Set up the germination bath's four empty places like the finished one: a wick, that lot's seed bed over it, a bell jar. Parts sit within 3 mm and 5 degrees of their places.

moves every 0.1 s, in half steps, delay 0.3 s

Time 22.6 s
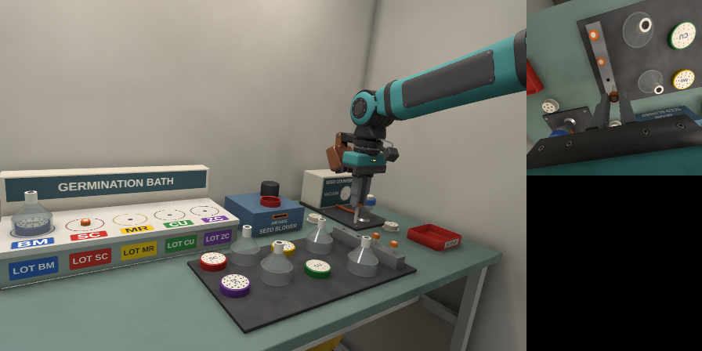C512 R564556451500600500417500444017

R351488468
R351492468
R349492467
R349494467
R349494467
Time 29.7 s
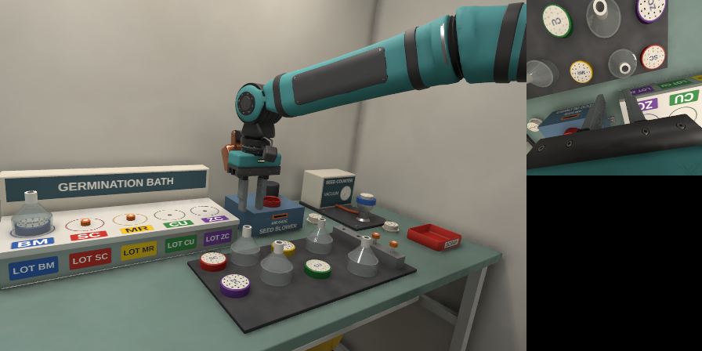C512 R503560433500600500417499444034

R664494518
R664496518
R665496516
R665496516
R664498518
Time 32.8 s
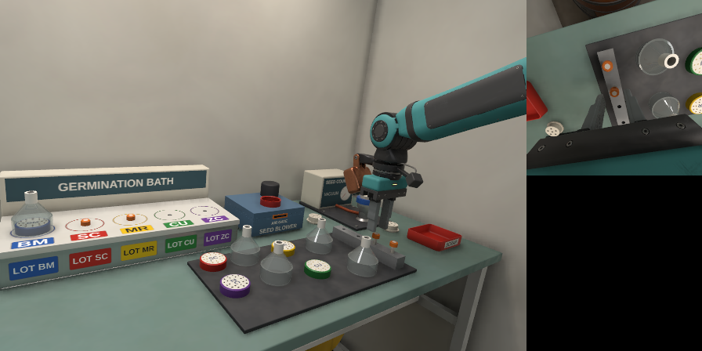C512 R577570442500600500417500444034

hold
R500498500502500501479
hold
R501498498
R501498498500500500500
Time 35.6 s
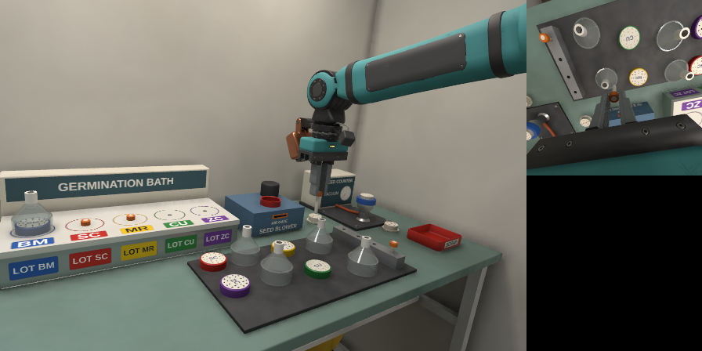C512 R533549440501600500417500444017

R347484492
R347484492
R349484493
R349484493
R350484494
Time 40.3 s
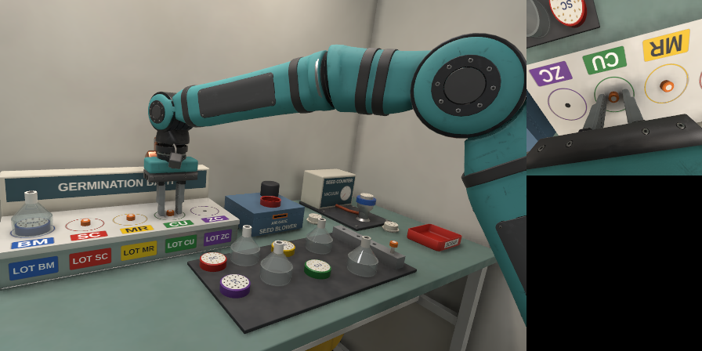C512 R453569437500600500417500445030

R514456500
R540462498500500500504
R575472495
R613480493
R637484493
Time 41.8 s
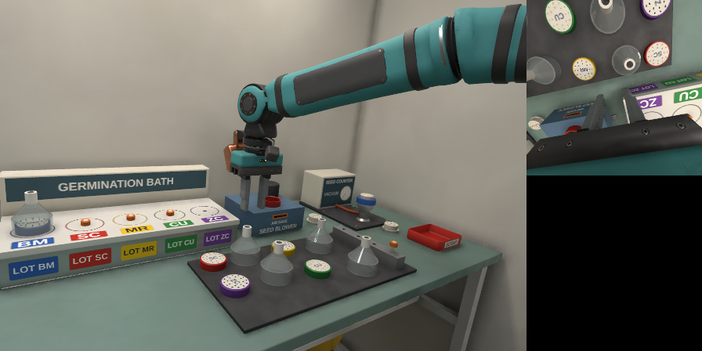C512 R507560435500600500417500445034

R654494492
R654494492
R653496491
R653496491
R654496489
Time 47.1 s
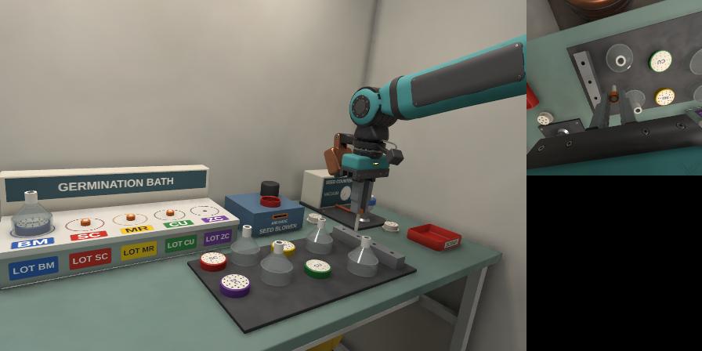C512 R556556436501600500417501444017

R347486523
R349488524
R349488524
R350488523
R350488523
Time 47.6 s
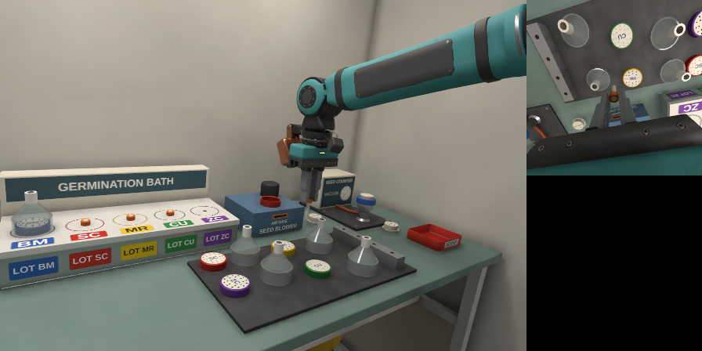C512 R530554440501600500417500444017

R350488523
R350488523
R350490523
R353494522
R361502520
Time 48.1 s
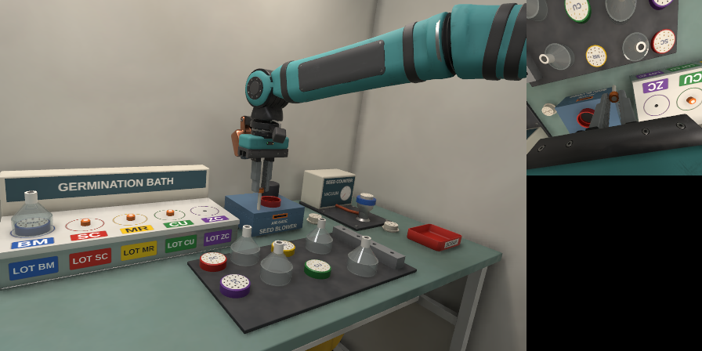C512 R502552445501600500417500445017

R388510517
R420518512
R455520506
R481518504
hold
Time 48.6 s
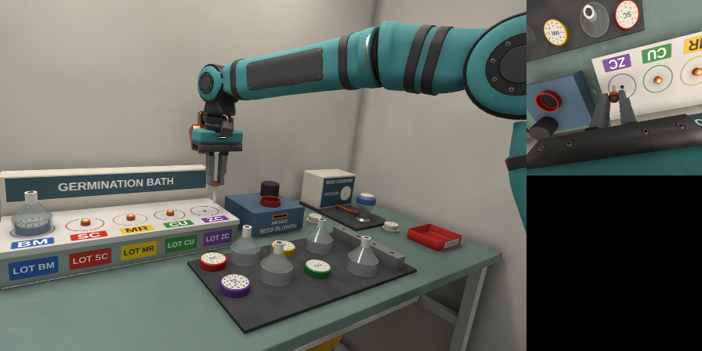C512 R475552449501600500417500444017

hold
hold
hold
R503498499
hold
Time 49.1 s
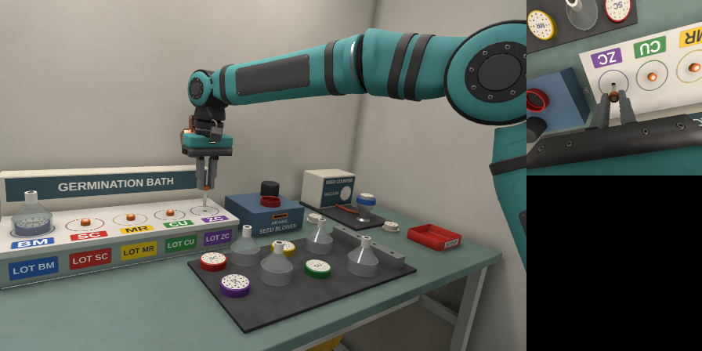C512 R471555449500600500417500445017

R503498499
hold
R504498501
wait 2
R504502501
R504510501
R504516501
R502522501
R502530501
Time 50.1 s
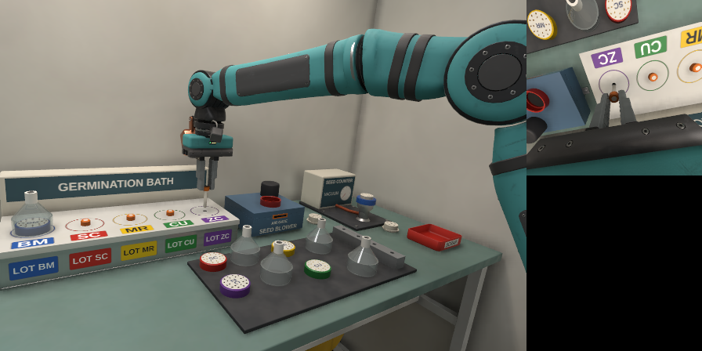C512 R471555450500600500417500444017

R502540501
R503550499
R503552499
R503544499
R503530499
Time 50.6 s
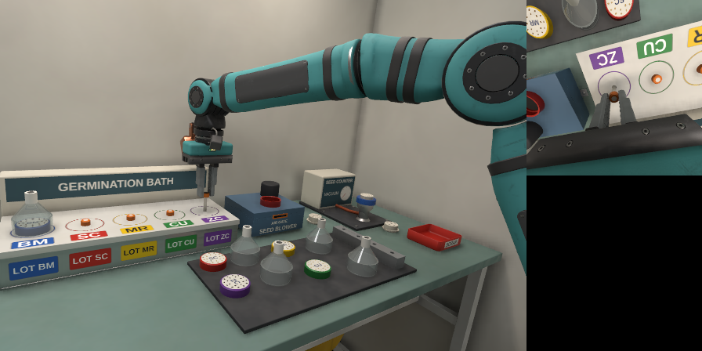C512 R471561450500600500417500444017

hold
hold
hold
hold
R503498499502500501513
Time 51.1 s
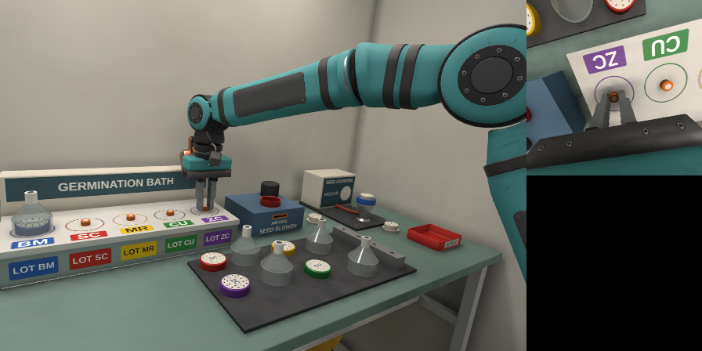C512 R471569450500600500417500444017

hold
hold
R503496499500500500500
R503494499
R503480499
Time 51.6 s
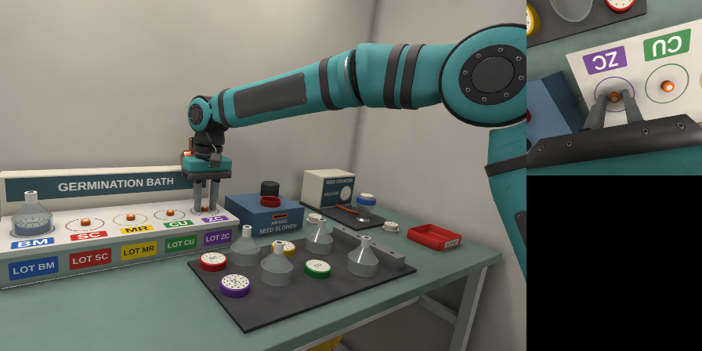C512 R472569450500600500417500445030

R503466499
R504456493
R507458483500496500540
R514466457500480500540
R525474427500460500530
R532480402500438500500
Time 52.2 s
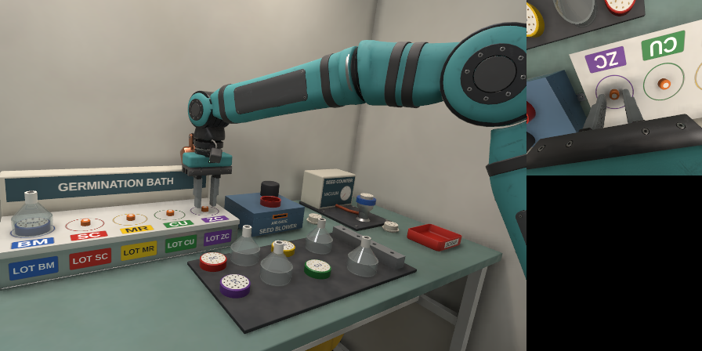C512 R472565450500600500417500445030

R538484390499420502500
R538488388499408501500
R539494386498406501500
R538498385500420500500
R537504387500440500500
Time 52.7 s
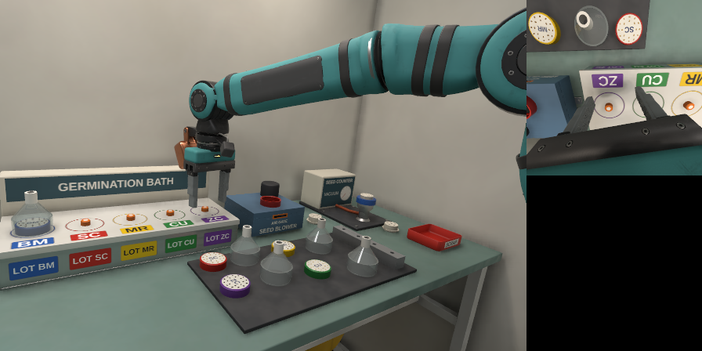C512 R476561435500600500439500421072

R530512408500464500500
R523520433
R514522464
R509520482
R505510493
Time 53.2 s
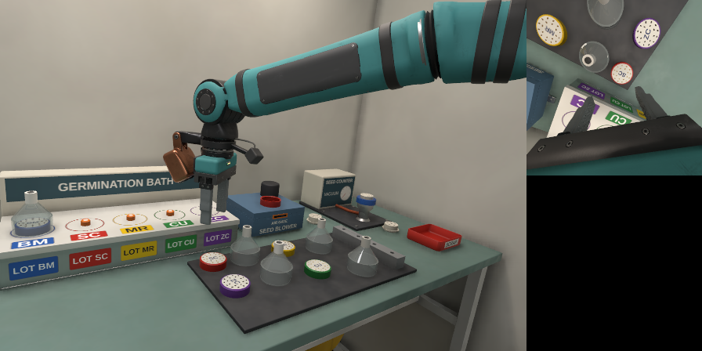C512 R482561416500600501478500403072

hold
hold
R502498500
hold
hold
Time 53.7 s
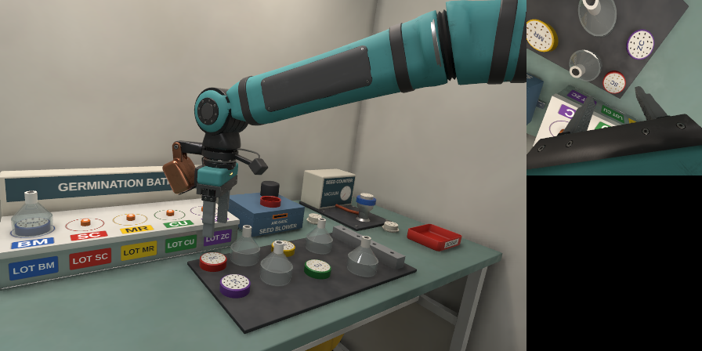C512 R483565411500600500480500402072

R502512500
R504530499
R504558499
R502578500
R502586500
R502580500
R502560500
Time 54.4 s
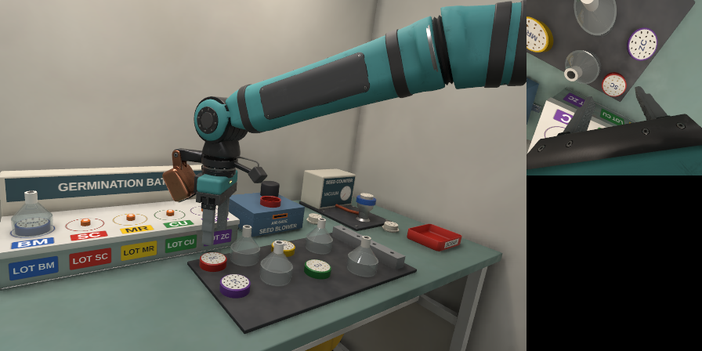C512 R484570411500600500480500402072

R504540499
R502520500
hold
R502502500
R502498500500500500478
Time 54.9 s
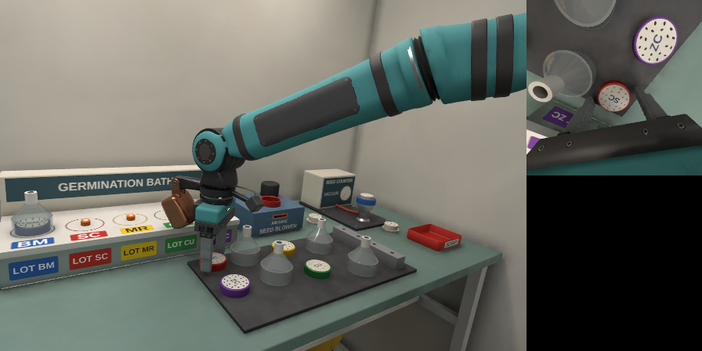C512 R484583411500600500480500402072

hold
hold
hold
hold
R502498500500500500495
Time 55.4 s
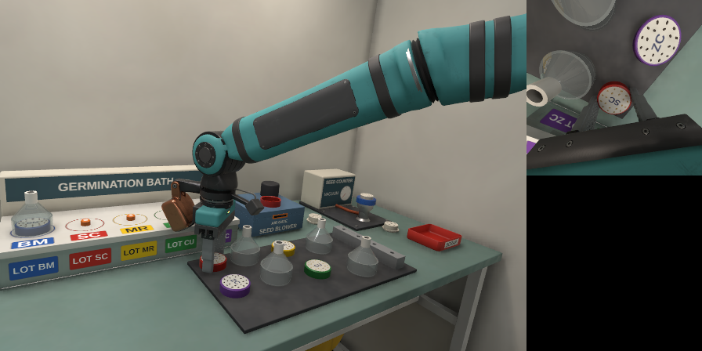C512 R484584411500600500480500402054

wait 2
R502476500
R498452500
R480416500
R457392500
R421394502
R392410501
R368438504
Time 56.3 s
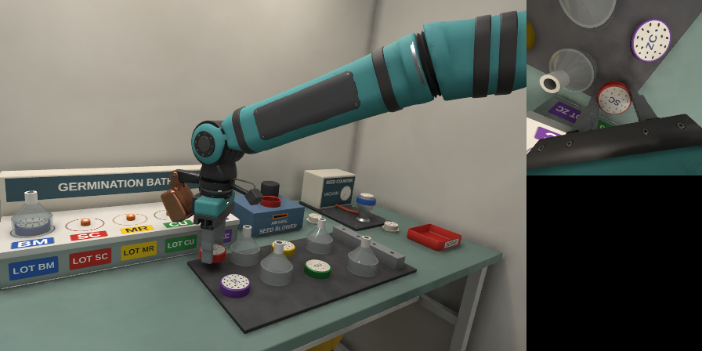C512 R482577411500600500480500402054

R356460504
R348472504
R346480504500502502500
R345482502
R347486502
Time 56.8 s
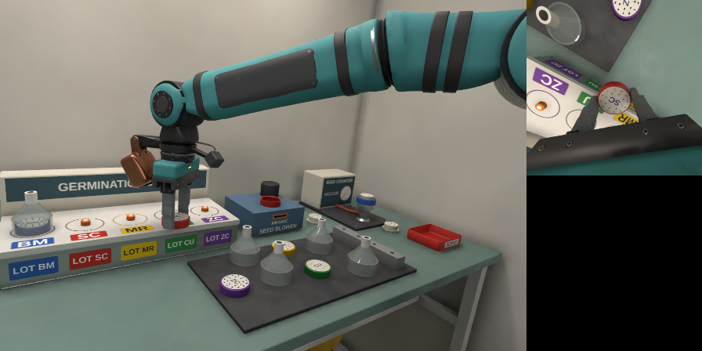C512 R460563412501600500480500402054

R349490502
R355496501
R382506502
R415516501
R453518500
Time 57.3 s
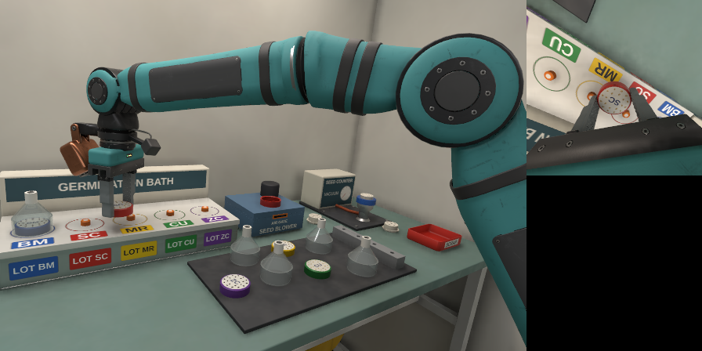C512 R431560413500600500480500402054

R480516500
R494510499
hold
hold
hold
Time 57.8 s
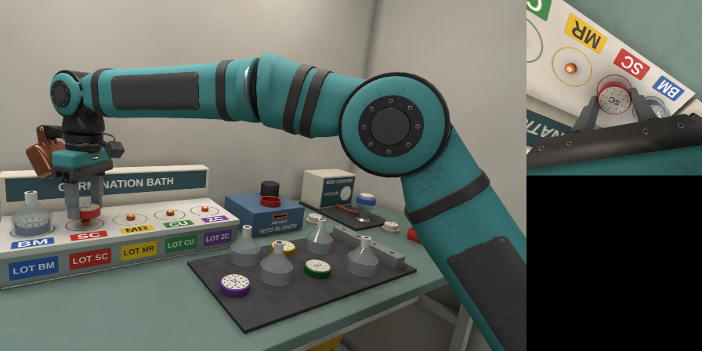C512 R417564413500600500480500402054

hold
R504500501
R504506501
R504512501
R504516499
R504518499
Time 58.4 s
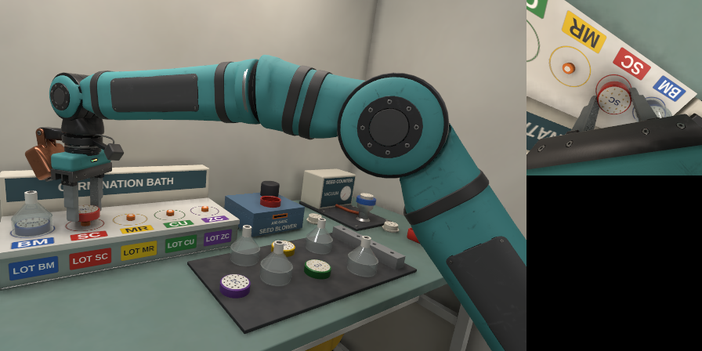C512 R417565413500600500480500402054

R504518499
hold
R502504500
hold
hold
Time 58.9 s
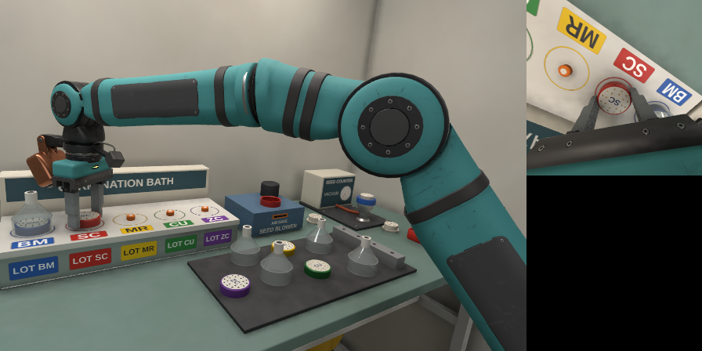C512 R417569413500600500480500402054

hold
R502498500500500500514
hold
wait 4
R504492499
R504476499
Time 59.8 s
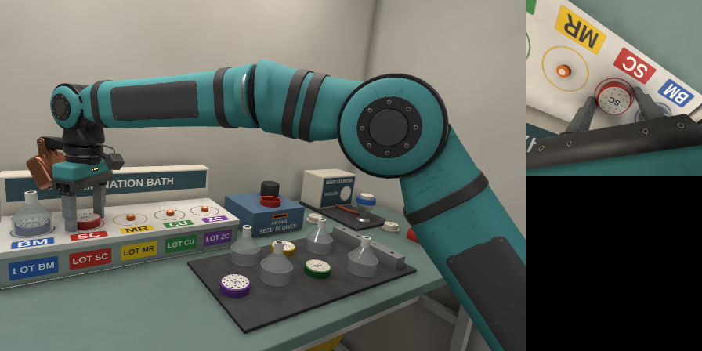C512 R417569413500600500480500402068

R504460499
R506450501
R515452503500500500504
R545462509
R579472516500502500500
R615480523500504500500
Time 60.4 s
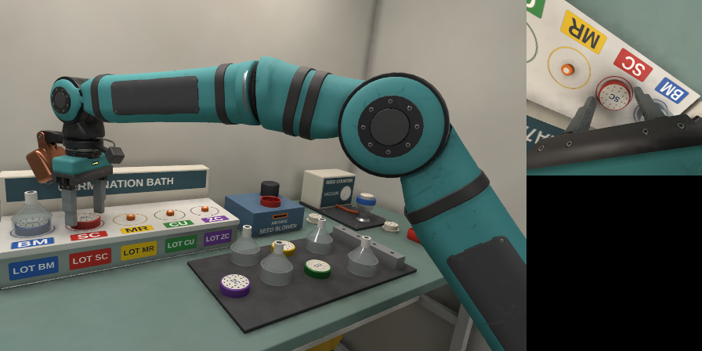C512 R417564413500600500480500402070

R636486527500506500500
R648490529500508500500
R652494529500510500500
R653494530500510500500
R654496532500512500500
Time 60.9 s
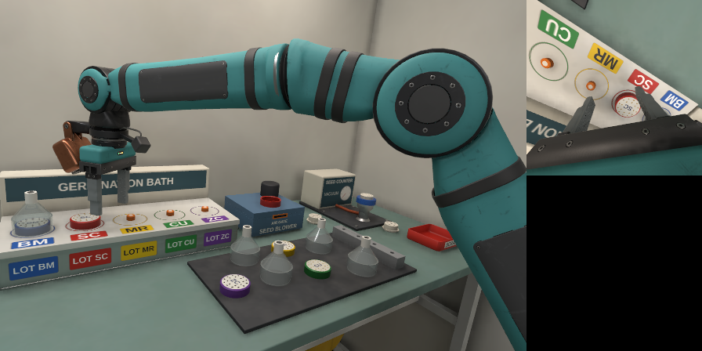C512 R434560417500600500478500403072

R653496532500512500500
R652496532500512500500
R653496532500510500500
R652496530500510500500
R653496529500510500500
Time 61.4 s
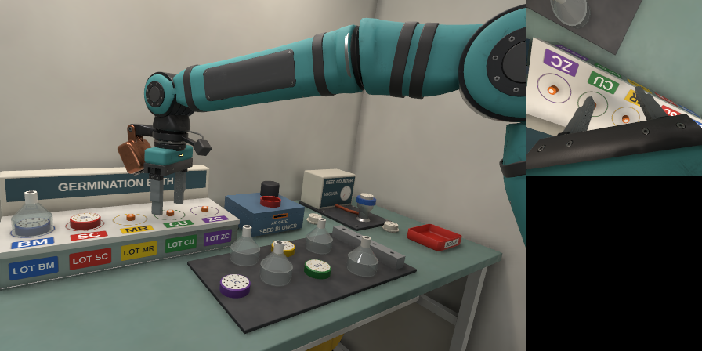C512 R459560422500600500471500404072

R654496530500512500500
R654496532500510500500
R653498532501508497500
R650504531501506497500
R641510529
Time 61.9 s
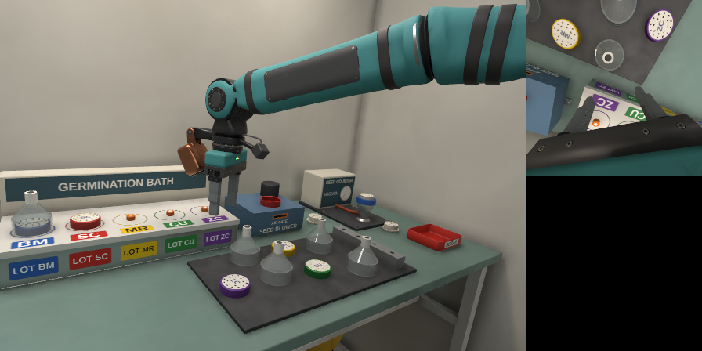C512 R488560428499600500465499406072

R616516523
R585522516500502500500
R549524508
R525520502
R509512501
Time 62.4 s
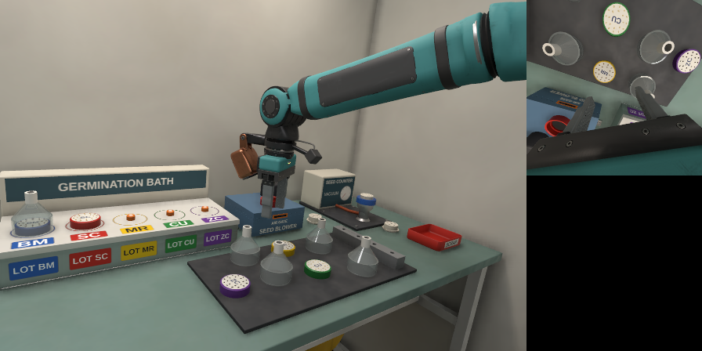C512 R515561434500600500461500408072

hold
hold
hold
hold
hold
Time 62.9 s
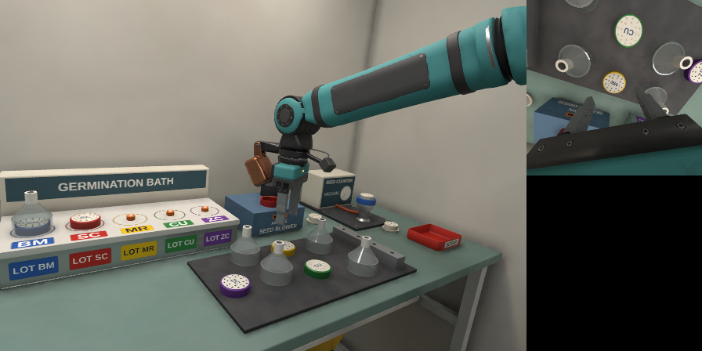C512 R521565435500600500460500408072

hold
R499498498
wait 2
R501512497
R501530497
R501558497
R502580499
R502586499
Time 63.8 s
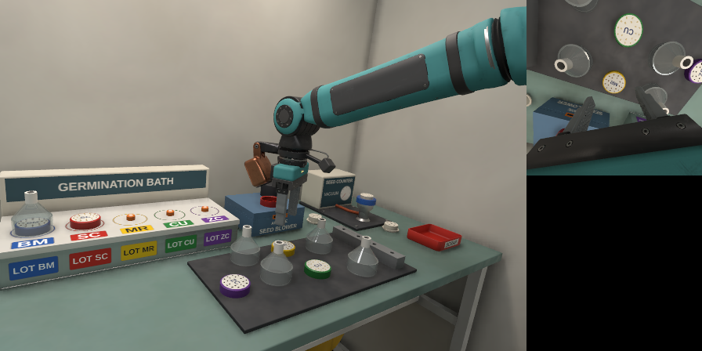C512 R521565435500600500460500408072

R502580499
R502560499
R502540499
R502522499
hold
